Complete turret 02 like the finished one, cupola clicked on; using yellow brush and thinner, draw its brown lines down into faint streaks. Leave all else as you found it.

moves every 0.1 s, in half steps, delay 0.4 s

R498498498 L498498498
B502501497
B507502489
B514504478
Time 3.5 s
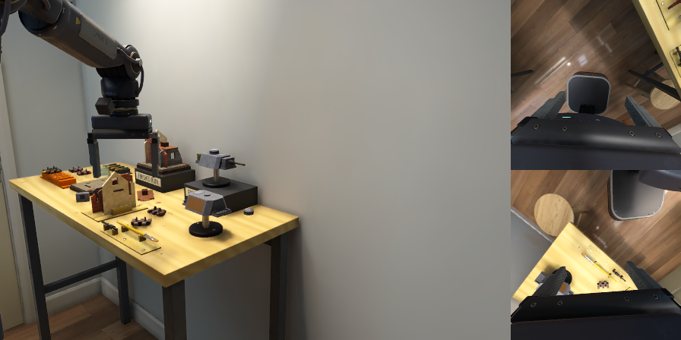C513 R427550447500600500400500492110e412467374 L340556449500600500600500508110e284470401

B522507466
B529509455
B536510444
B540511437
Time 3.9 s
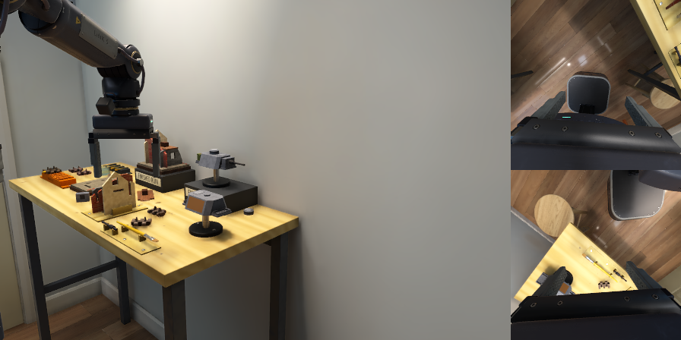C513 R428550446500600500400500494110e412467374 L342555450500600500600500506110e284470403

B546512429
L498500500 B549513424
B551514420
B552514418
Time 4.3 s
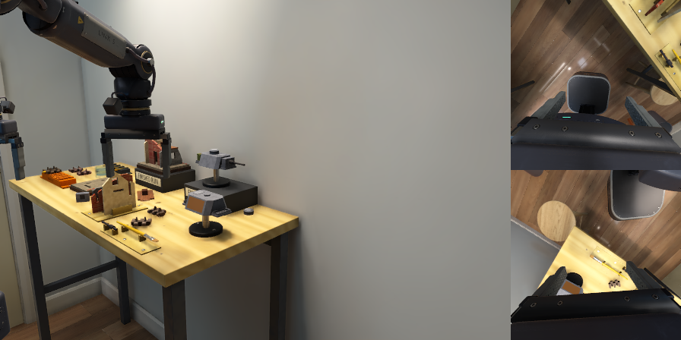C513 R435550445500600500400500507110e410467375 L350556461500600500600500492110e287470419

B554514416
B553513419
B552513420
B549513423
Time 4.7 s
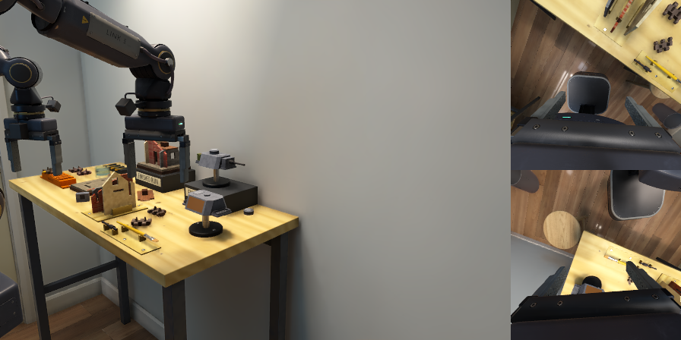C513 R446550441500600500404500529110e407467378 L367556475500600500596500471110e295470447

B544512431
B539511439
B534510448
B528508456
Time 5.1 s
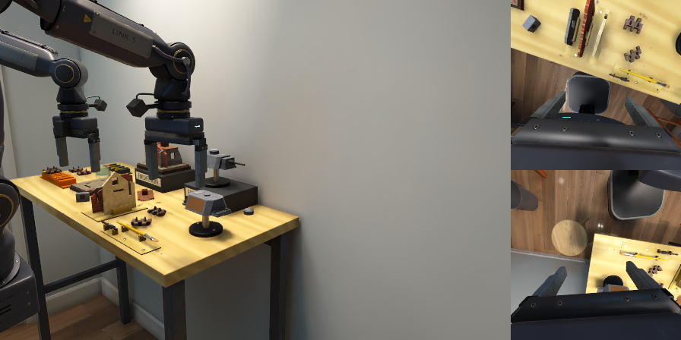C513 R457550434500600500414500550110e404467382 L387556486500600500586500449110e312470476

B521506467
B513504478
B506502490
hold
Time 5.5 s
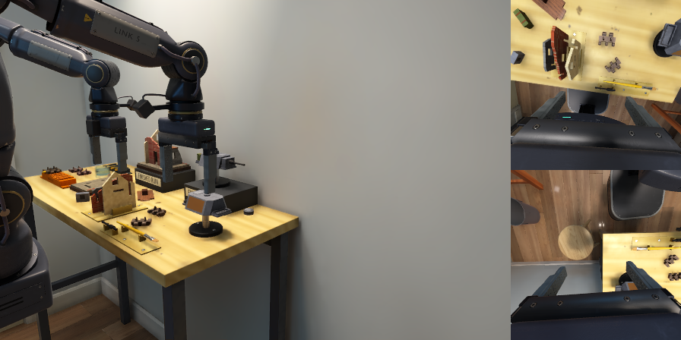C513 R464550428500600500423500564110e402467385 L403556490500600500576500436110e328470494

hold
hold
hold
R496500501500494500460 L493500505500504500460
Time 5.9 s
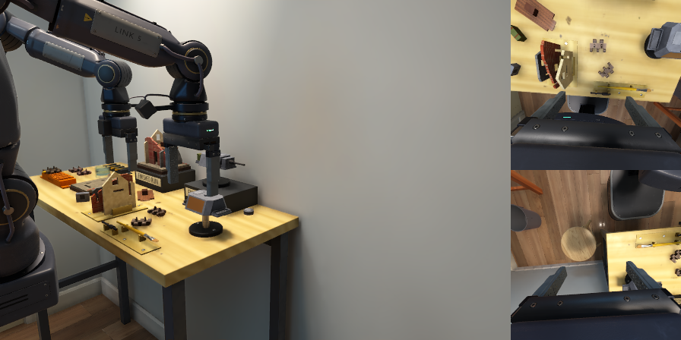C513 R465550425500600500427500568110e401467387 L409556491500600500573500431110e336470500

R492502501500488500460 L487500508500510500460
R486506502500480500460 L480500518500518500460
R483508504500474500460 L473502525500526500500
R481510506500468500460 L466502532500534500460
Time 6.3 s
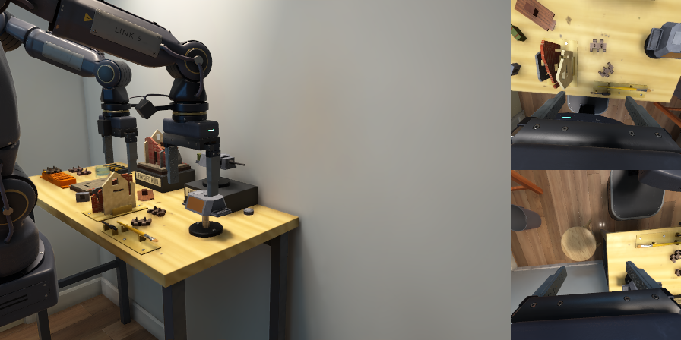C513 R466550425500600500427500568110e402467387 L409556491500600500573500431110e336470500

R479512505500462500460 L463504536500538500473
R477514505500460498460 L461502535500540500500
R477514505500460500460 L461504535500540500500
R477514507500460500466 L461502535500538500500
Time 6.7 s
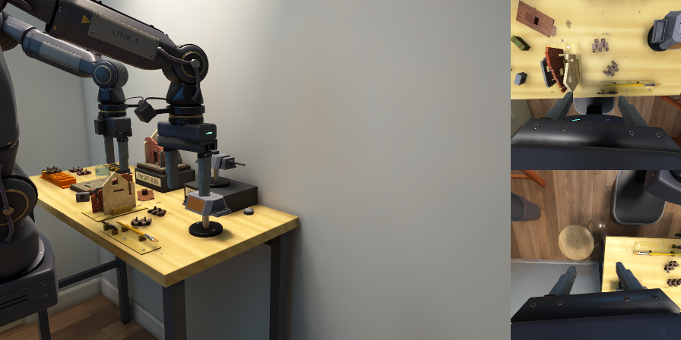C513 R463552426500600500417500556070e401467386 L404556495500600500562500422076e333469502

R479514507500460500500 L461504537500538500500
R477514505500462500500 L463504536500538500500
R477512503500462500500 L463504536500540500500
R479514503500462500500 L463504536500538500500
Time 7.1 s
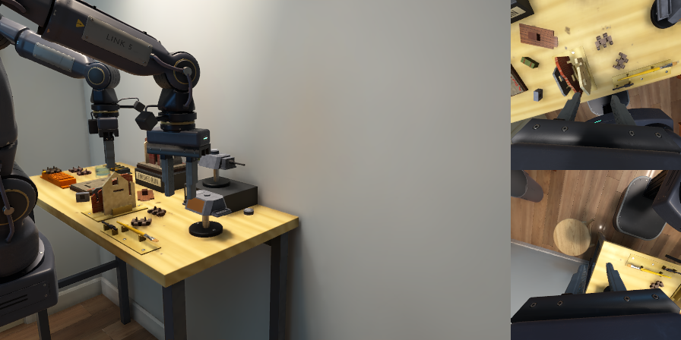C513 R460555427500600500406500534037e400467385 L398557501500600500541500409056e326469506

R479514505500460500500 L461504535500538500500
R479514505500460500500 L461506535500538500500
R477512505500460500500 L463506536500540500500
R477514505500462500500 L465508534500540500500
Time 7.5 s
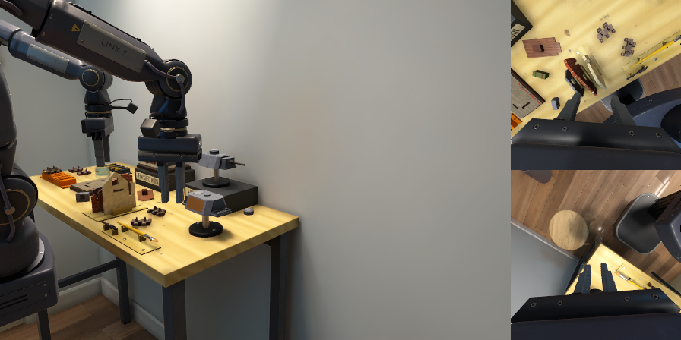C513 R455558428500600500400500503018e399467384 L390558509500600500511500401056e319468508

R477514505500462500500 L466512532500538500500
R479514505502460500500 L466514530500538500500
R479514503500460500500 L466516530500538500500
R479514503500462500500 L468518530502538500500
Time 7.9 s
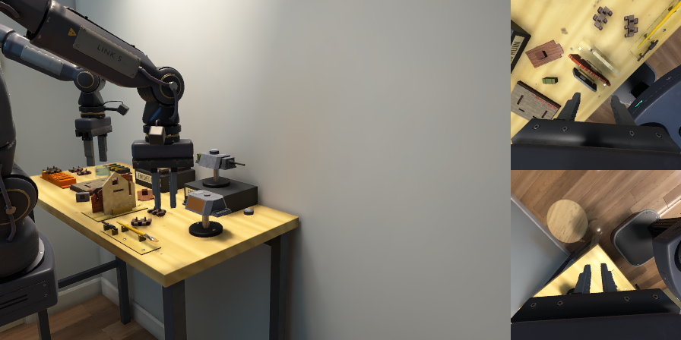C513 R451561429500600499403500475018e399467383 L382559517500600500483500401056e312468509

R479514505500462500500 L468520530502538498500
R481512506500464500500 L468522528500540498500
R481510504500468500500 L468524526500540500500
R486506502500476500500 L470528526500540500500
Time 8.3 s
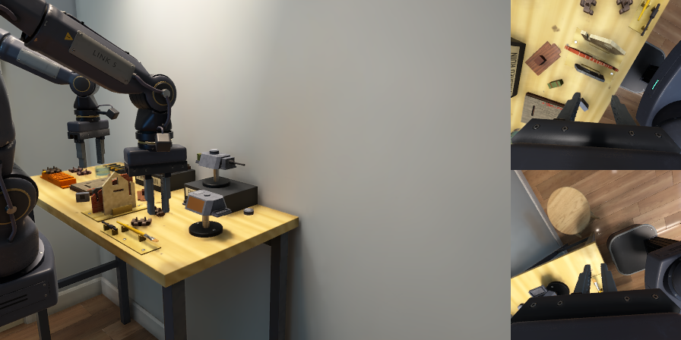C513 R447565430500600499414500449018e399468383 L376563523500600499457499410056e308469510

R490504501502486500500 L472528527500538500500
R494502499500492500500 L472530527500538500500
R498500500500498500500 L473534525500538500500
L473536523502538500500
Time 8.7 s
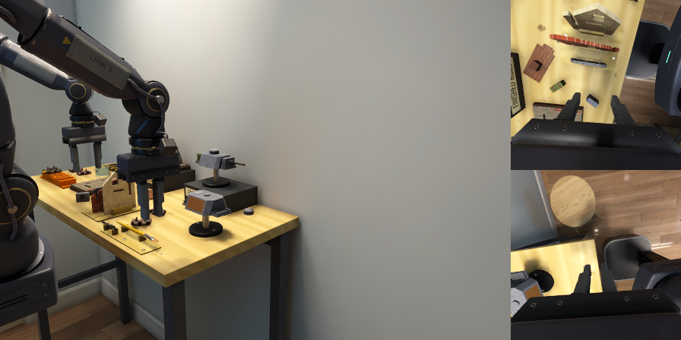C513 R443567431500600499429499429018e399468383 L370568529500600500434500425056e305469511

L475534523502538500500
L477532521500536500500
L479530520500532500500
L484522514500524500500
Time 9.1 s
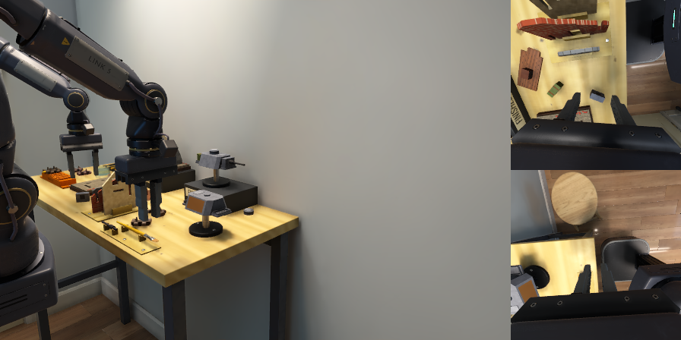C513 R443568432500600499433500426018e399468382 L364575535500600499416500446056e304470514

L489512509500514500500
L494504503500508500500
hold
hold
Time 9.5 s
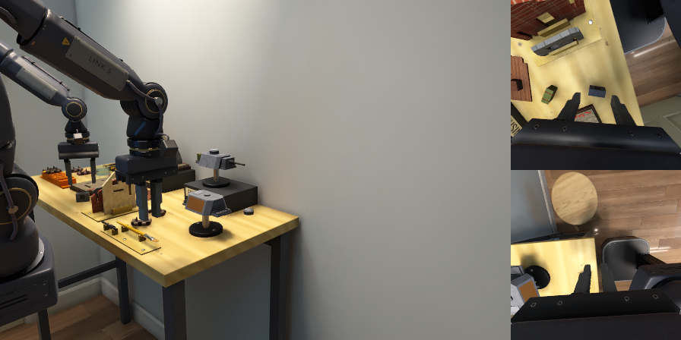C513 R443568432500600500432500426018e399468383 L360581539500600500405500468056e304472517

hold
hold
R496498498
L498498498
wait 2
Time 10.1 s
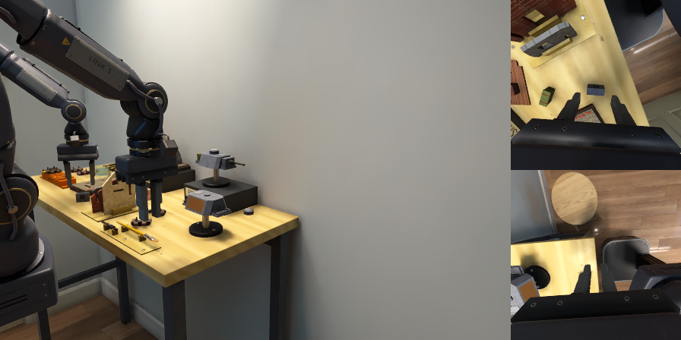C513 R443568432500600500432500426018e399468383 L359583540500600499404500473056e304473518

hold
L498510500
L500524500
L500538498
L498542498502500498500
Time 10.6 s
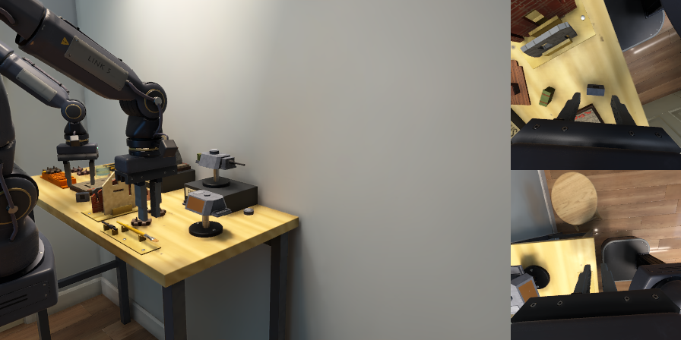C513 R443568432500600500432500426018e399468382 L359582540500600499404500473056e304472518

L496538498
L498528498
hold
L498504500
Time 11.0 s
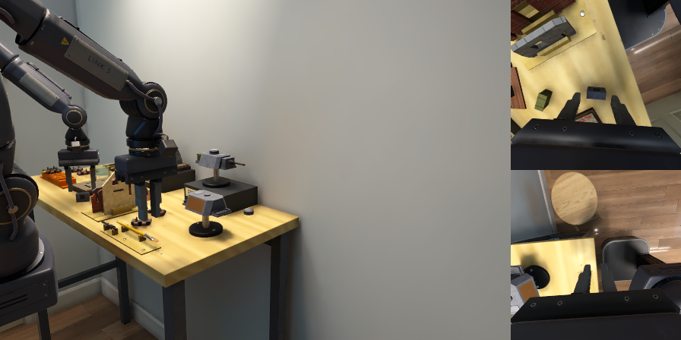C513 R443568431500600500432500426018e399468382 L359587540500600499404500473056e306474521

hold
L498500500500500500460
L498500498500500500460
L498498498500500500460
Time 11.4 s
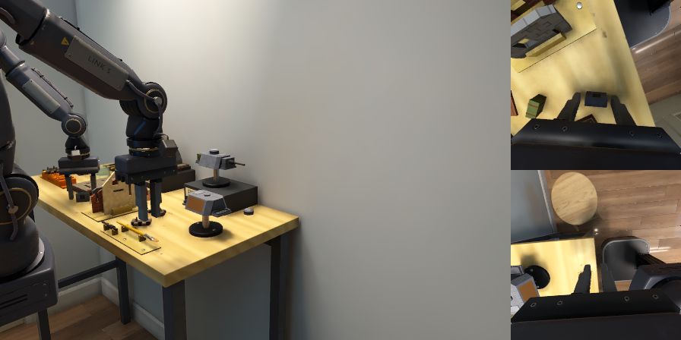C513 R443568432500600500432500426018e399468382 L359593540501600500404501473056e309476524

hold
L500498500500500500460
hold
hold
hold
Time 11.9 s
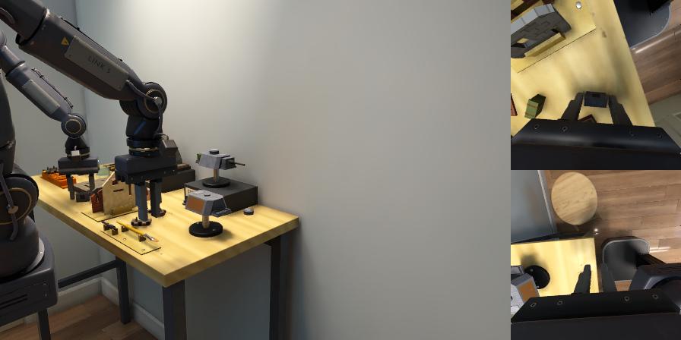C513 R443568432500600500432500426018e399468382 L359593540500600500404500473048e309476524

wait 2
L498488498
L502474496500498500500
L520454488500494500500
L541440479500492500500
